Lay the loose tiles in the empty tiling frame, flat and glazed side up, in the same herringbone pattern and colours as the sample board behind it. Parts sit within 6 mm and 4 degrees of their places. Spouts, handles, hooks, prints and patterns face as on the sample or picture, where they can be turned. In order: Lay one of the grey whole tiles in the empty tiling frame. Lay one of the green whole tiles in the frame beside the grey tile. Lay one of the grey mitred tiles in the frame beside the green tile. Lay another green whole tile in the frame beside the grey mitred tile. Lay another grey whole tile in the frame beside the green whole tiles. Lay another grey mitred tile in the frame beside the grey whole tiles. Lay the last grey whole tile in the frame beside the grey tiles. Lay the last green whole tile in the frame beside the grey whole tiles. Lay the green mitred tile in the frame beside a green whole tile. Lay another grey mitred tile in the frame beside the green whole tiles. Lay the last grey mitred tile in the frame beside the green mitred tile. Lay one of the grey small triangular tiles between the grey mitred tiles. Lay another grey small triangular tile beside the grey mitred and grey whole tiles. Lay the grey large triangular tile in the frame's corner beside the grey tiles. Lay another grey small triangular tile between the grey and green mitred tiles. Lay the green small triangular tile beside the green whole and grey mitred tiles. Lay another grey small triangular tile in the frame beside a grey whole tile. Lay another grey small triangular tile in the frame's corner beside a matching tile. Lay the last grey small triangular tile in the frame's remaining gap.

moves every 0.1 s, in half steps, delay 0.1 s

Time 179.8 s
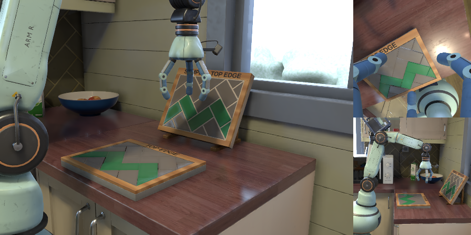C513 R505530473500600500482500402090t500447647i546526647m454526647e438451418

hold
R500502500
hold
hold
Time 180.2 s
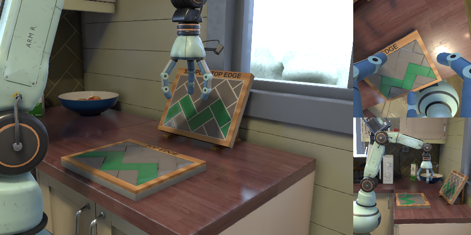C513 R506530473500600500482500402090t500447647i546526647m454526647e439451419

hold
hold
hold
hold
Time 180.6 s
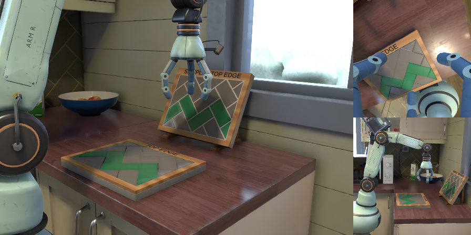C513 R506530473500600500482500402090t500447647i546526647m454526647e439451419

hold
hold
hold
hold
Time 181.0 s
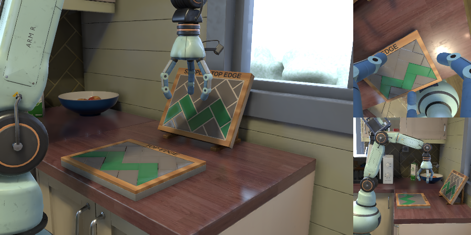C513 R506530473500600500482500402090t500447647i546526647m454526647e439451419

done
